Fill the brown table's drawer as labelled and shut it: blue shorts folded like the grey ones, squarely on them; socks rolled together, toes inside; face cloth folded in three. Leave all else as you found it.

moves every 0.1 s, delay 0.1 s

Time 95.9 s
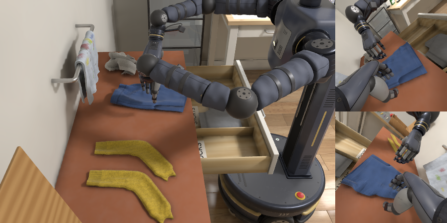C539 R491684542500600500480500402046t515516624i521577625m504577625r488578621l472580609e547640623 L489682498500600500497500400036t515479624i521428625m504428625r487427622l472425609e554641439

R505513492500498500500 L491521510500509500500e490505522
R503508495 L495515506500506500500
R502504498500499500500 L499507503
R501501499
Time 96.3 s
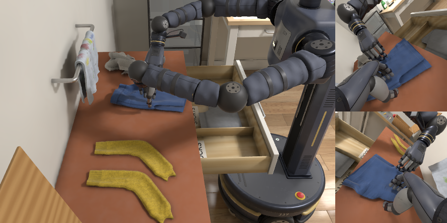C539 R493688540500600500482501402046t515516624i521577625m504577625r488578621l472580609e547642622 L486688501501600500487500401036t515479624i521428625m504428625r487427622l472425609e551643445

hold
hold
R500504500 L499503500
R500507499 L498507500
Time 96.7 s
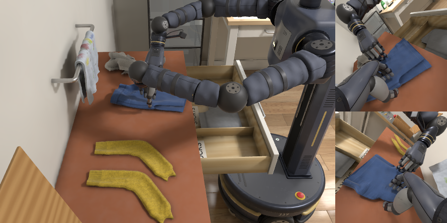C539 R493689540500600500483500402046t515516624i521577625m504577625r488578621l472580609e547642622 L486689501500600500487500401036t515479624i521428625m504428625r487427622l472425609e550643445

R500509499 L498509501
R500509499e501502500 L499509501500500501500
R500509499500501501500e501501501 L499509501
R500508499e500501500 L499508500
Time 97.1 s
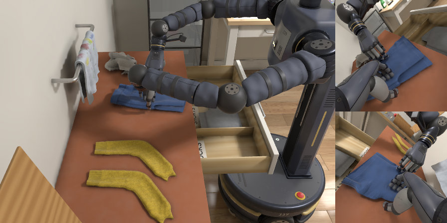C539 R493693539500600500482500402046t515516624i521577625m504577625r488578621l472580609e547644622 L485692502500600500488500401036t515479624i521428625m504428625r487427622l472425609e550644446

L500505500
R500502500 L500502500
hold
hold
hold
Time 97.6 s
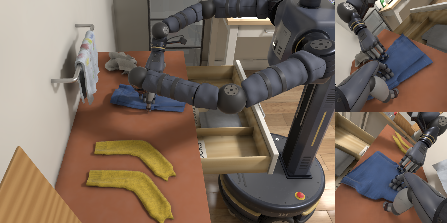C539 R493695539500600500482500402046t515516624i521577625m504577625r488578621l472580609e547644622 L485694501499600500487500401036t515479624i521428625m504428625r487427622l472425609e550645447

R500501500 L500501500
R500502500 L500502500
R500503500
R500503500 L500501500
R500503500 L500501500
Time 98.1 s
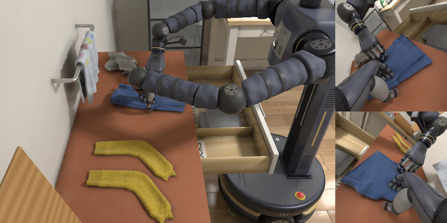C539 R493695539500600500482500402046t515516624i521577625m504577625r488578621l472580609e547645622 L485695502499600500487500401036t515479624i521428625m504428625r487427622l472425609e550646447

R500503500 L500502500
hold
R500503500i500500501m500501501 L500502500
hold
hold
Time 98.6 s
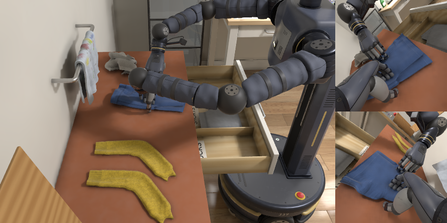C539 R493695539499600500482500402045t515516624i521576626m504576625r488578621l472580609e547645622 L485695502499600500488500401036t515479624i521428625m504428625r487427622l472425609e550646447

Ri501501500 L499502500i500499501m500499501
hold
Rm500502500
Rt500504500i500496500m500497500r500496500l500495500 Lt500496500i500504500m500504500r500505500l500504500
R500504499t500505500i500495500m500495500l500494500 L500502501i500506500m500505500l500505500
R500504498r500495500l500494500 L500502502t500496500i500506500m500505500r500505500l500505500
R500504498t500504500i500495500m500495500r500496500l500494500 L500502502t500496501i500507500m500505500r500506500l500505500
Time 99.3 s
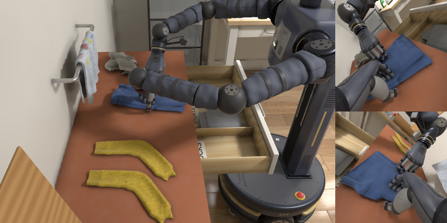C539 R493695538499600499482499402039t515520624i521574625m504574625r488575621l472575609e547645621 L485695502499600500487500401029t515476624i521431626m504432625r487431622l472429609e550646447

R500504499t500504500i500495500m500495500r500496500l500495500 L500502501i500507500m500505500r500505500l500505500
R500504499i500495500r500496500l500495500 L500503501t500496500i500508499m500505500r500506500l500505500
R500504498t500504500i500495500m500495500r500496500l500495500 L500503501t500494500i500508499m500506500r500506500l500505500
R500505498t500504500i500494500m500495500r500496500l500495500 L500503501t500494500i500509499m500506500r500506500l500505500
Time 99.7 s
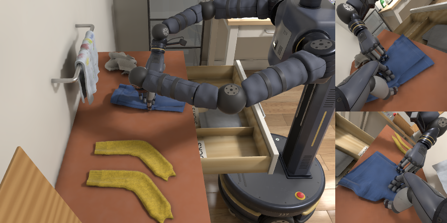C539 R493695537499600499482499402032t515523624i521571626m504569625r488571621l472570609e547645621 L485695503499600501487500401022t515473625i521436626m504436626r487437622l472434609e550646448

R500505498t500504500i500494500m500495500r500496500l500495500 L500504501t500494500m500506500r500506500l500505500
R500505499t499504500i500494500m500495500r500496500l500495500 L500504501t500493499i500507499m500506499r500506500l500506500
R499505499t499504500i500494500m500495500r500496500l500495500 L500504501t500492499i500508499m500507499r500506500l500506500
R499505499t500505500i500493500m500495500r500496500l500495500 L500504501t500491499m500506499r500506500l501506500
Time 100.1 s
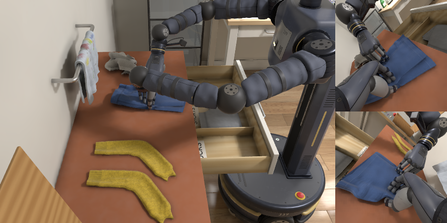C539 R492695536499600499482499402023t515527624i521565626m504564625r488566621l472564609e547645619 L486695504499600501487500401012t515469625i521443626m504442626r487444622l472441609e550646448

R500506499t500505500i500493500m500495500r500496500l500495500 L500504501t500497499i500507499m500506499r500506500l501506500
R500506499t500505500i500492499m500495500r500496500l500495500 L500504501t501494498i499504499m500502499l501506500
R499506499t500505500i501495499m500495500r500496500l500495500 Lt502478493i499511496m501506498r500504499l500505500
R499505499t500506500i501498499m500494500r500496500l501495500 L500503500t505462485i498518492m501509496
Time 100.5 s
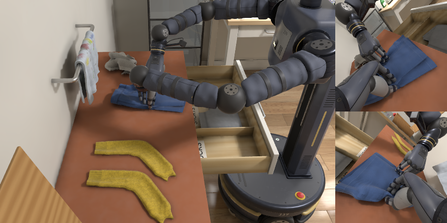C539 R492695535499600499482499402012t515531625i521559626m504558626r488560621l472557609e546645618 L486695505499600500488500401007t514469625i521447626m504446625r487451622l473449610e550646448

R500505499t500505499m500494499r500496500l501495500 Lt507454476i498523488m501512494
R500505499t500502499m500494500r500496500l500495500 Lt507464479
Rt500502499m500494500r500496500l500496500 Lt508467480i498521489
Rm500495500r500496500 Lt508469481m501509495
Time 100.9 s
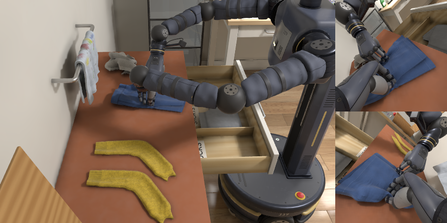C539 R492695534499600500482500402009t515532625i521558625m504553625r488556621l472552609e546645618 L486695505499600500488500401000t513453622i521451625m504450624r487453621l472451609e550646448

Rt501510497i499497499m500498498r500494500l500501500
R500505501500500499500t502526491i499489496m501494496l500501500 L500503500
Rt505539481i499481492m501491494
Rt505537480i499480491m501489495
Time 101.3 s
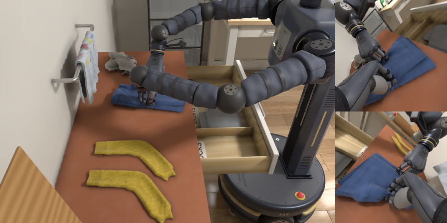C539 R492695534499600500482500402000t516538623i521555625m504550625r488550622l472550609e546645617 L486695505499600500488500401000t513452621i522452625m504450624r487453621l472451609e550646448

Rm501489494
Rr500499500 Lt507470482
Rt505536480m500487494l500499500 L500501499t506476486i497515492m501505497r500496501l499497500
R500504500i499480490r500499500 L499499499501500499500t503499498i499497500m500492500r499488501l498488501
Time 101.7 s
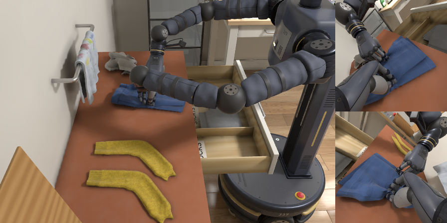C539 R492695534499600499482499402000t517540623i521555625m508551625r488549621l472551609e546645618 L486695505499600500488500401000t513452621i522452625m504449624r487453621l472451609e550646448

L499496499502500499500t502523503i500479501m500482502r499477502l499475501
Rr500499500 L499492499504500499500t502530503i501475501m500479502r500478500l501475500
L498491498504500499500t502528503i500480500m500485501r501486499
L498494498504500499500t500515501i499487500m500490500r501491499l502492499
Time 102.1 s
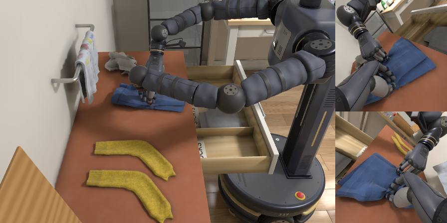C539 R492695534500600499482499402000t517540623i521555625m508551626r488548621l472550609e546645617 L486693505500600503487503401018t515468624i522436626m504434626r486433623l471430611e550646448

L499497498505500499500r501494499l501496499
L499499496505500499500i499497500
L498500494504500499500
L498500493504500499500r500499500
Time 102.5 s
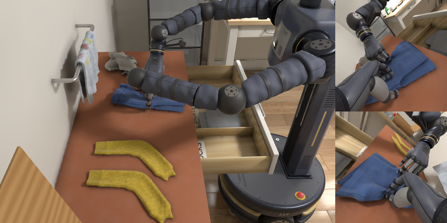C539 R492695534499600499482499402000t517540623i521555625m508551626r488548622l472550609e546645617 L485691504502599511488511401044t515483625i521424626m504424626r488424621l473421609e551647448

L498500494504500500500
L499501495
L499501498501500499500
hold
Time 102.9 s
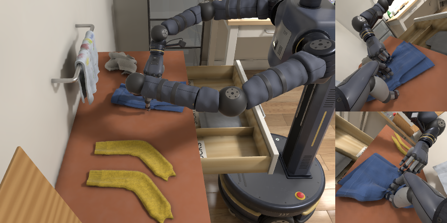C539 R492695534499600500482499402000t517540623i521555625m508551626r488547622l472550609e546645617 L485691502502599515488515402044t515483625i521424625m504424626r488423621l473421609e551648447

L500500500500500500500
hold
hold
hold
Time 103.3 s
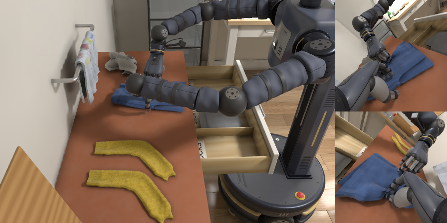C539 R492695534499600499482499402000t517540623i521555625m508551626r488547622l472550609e546645617 L485691501502599515488516402044t515483625i521424625m504424626r488423621l473421609e551648447

hold
hold
L499501501
hold
hold
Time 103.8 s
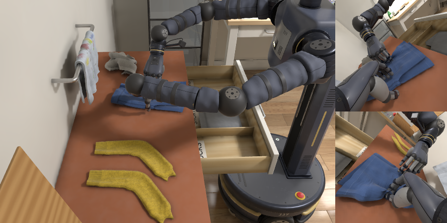C539 R492695534499600499482499402000t517540623i521555625m508551626r488547622l472550609e546645617 L485692502502599515488516402044t515483625i521424625m504424626r488423621l473421609e551648447

hold
L500502501
L500504503499500500500
L500506505
L500505504499500501500
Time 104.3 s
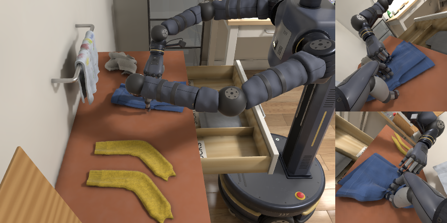C539 R492695534499600500482499402000t517540623i521555625m508551626r488547622l472550609e546645617 L485693503502599515488515402044t515483625i521424625m504424626r488423621l473421609e551648448

L500504502
hold
hold
L500500500
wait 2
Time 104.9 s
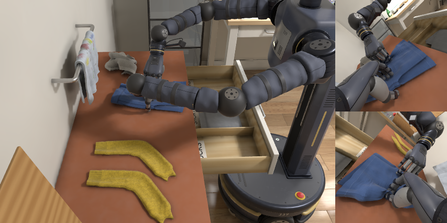C539 R492695534500600499482499402000t517540623i521555625m508551626r488547622l472550609e546645617 L485694504501599514488514402044t515483625i521424625m504424626r488423621l473421609e551649448

L499502500
L500504500
L500505501
L500504501
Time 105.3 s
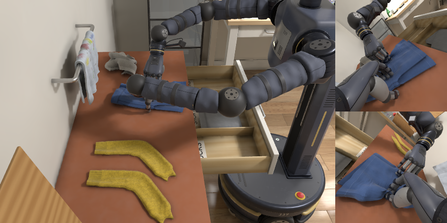C539 R492695534500600499482499402000t517540623i521555625m508551626r488547622l472550609e546645617 L485695504501599514488514402044t515483625i521424625m504424626r488423621l473421609e551649448

L500505501
Lt500499500
L500505500
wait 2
Lt500495500i500505500m500506500r500505500l500505500
L500505501
L500505502i500505500m500506500l500505500
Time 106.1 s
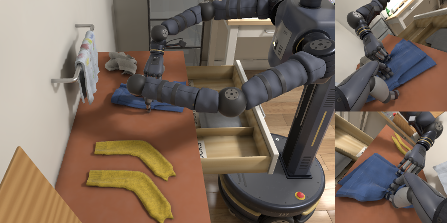C539 R492695534499600499482499402000t517540623i521555625m508551626r488547622l472550609e546645617 L485695504501599513488513402042t515483624i521426626m504427626r488426621l473423609e551649448

L500505503t500495500i500505500m500506500r500504500l500505500
L501505504t500495500i500505500m500506500r500504500l500505500
Lt500495500i500506500m500506500r500504500l500505500
L501505503t500494500i500506500m500506500r500504500l500505500
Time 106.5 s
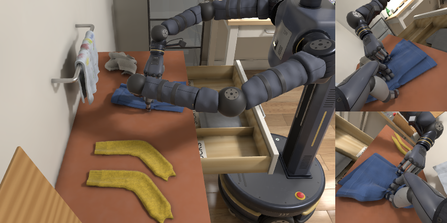C539 R492695534499600499482499402000t517540623i521555625m508551626r488547622l472550609e546645617 L485695505501599513488513402033t515481625i521432626m504434626r488431621l473430609e551650448

Lt500494500i500506500m500506500r500504500l500505500
L500505503t500493500i500506500m500506500r500504500l500505500
L500505503t500492500i500506500m500506500r500504500l500505500
L501505504t500492499i500506499m500506499r500504500l500505500
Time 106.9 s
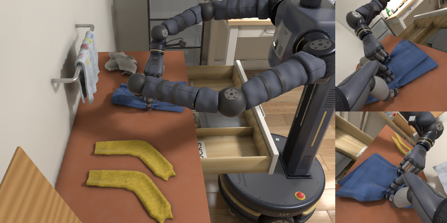C539 R492695534499600500482499402000t517540623i521555625m508551626r488547622l472550609e546645617 L485695505501599513488513402022t515477625i521439626m504441626r488436621l473436609e551650449

Lt500491499i500506499m500506499r500504500l500505500
L501505503t501492499i500506499m500506499r500504500l500505500
L500504503t501493500i500504500m500505500r500504500l500505500
L500505504t501493500i500504501m500505500r500504500l500505500
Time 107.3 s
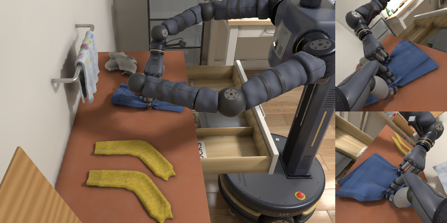C539 R492695534499600500482499402000t517540623i521555625m508551626r488547622l472550609e546645617 L485695506501599514488514402010t514472625i521445625m504447625r488440621l472442609e551650449

L501505503t501493500i500504500m500506500r500504500l500505500
L501505502t501492499i500506499r500504500l500505500
Lt501491499r500505500l500505500
Lt502487497i499506498m500503498r500508500
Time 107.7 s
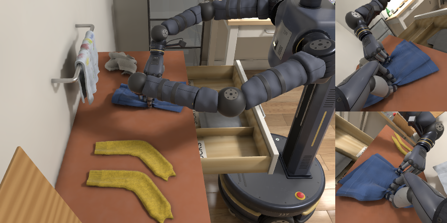C539 R492695534499600499482499402000t517540623i521555625m508551626r488547622l472550609e546645617 L485695507501599514488514402004t514469625i521449626m504451626r488445621l472447609e551650449

L500506501t504471489i498514494m501508496r500507500l501503500
Lt506458479i497522489m502512493
Lt507455475i498524487m502513492
hold
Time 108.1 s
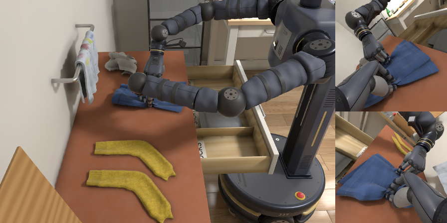C539 R492695534499600499482499402000t517540623i521555625m508551626r488547621l472550609e546645617 L485695507501599514488514402001t514466625i519450626m503452626r488452622l473451609e551650449

Lm503513493
Lt507456476
R500503501 L500504500
R500500501501499499500 L501501500499500499500
R499494501501498499500 L502495500498499499500
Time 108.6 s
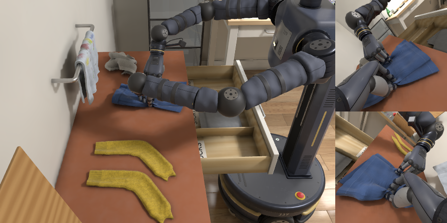C539 R492695534500600500482500402000t517540623i521555625m508551626r488548622l472550609e546645617 L485695507501599514488514402000t514465625i521449626m504451626r488452622l473451609e551650449

R499486501500497500500i499479490 L502487499498499500500
R499480501500496500500 L503481499498498500500
R500477501500496500500i499479490 L504478499498497500500
R499477501500496500500l500499500 L504478499498497500500
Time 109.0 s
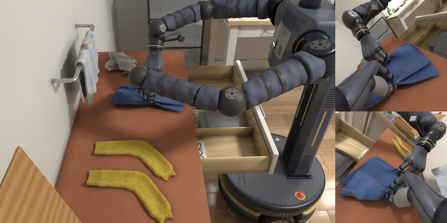C539 R491689535500600500487500401000t517540623i520555625m508551626r488548622l472550609e545643617 L486689507501599511490511401000t514465625i521450626m504451626r488453622l473451609e551648447

R499478501501496499500 L504478499498497500500
R499478501501496499500 L505477499499496500500
R500478501500496500500 L506478499499496500500
R500479501500497500500e499488500 L506478499499497500500e502487491
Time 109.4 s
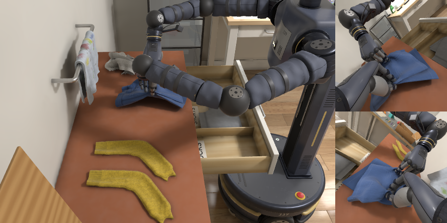C539 R491679535501600501493501400000t517540623i520555625m508551626r488548622l472549609e544639615 L488679506501600509496509400000t514465625i521450626m504451626r488453622l473452609e552644443

R500480502500497500500e498488498 L506479499499497500500
R500483502500497500500t503537479e499492498 L505483499499497500500
R500488501500498500500e499495498 L503489499499498500500
R500494501e500496500 L502494499
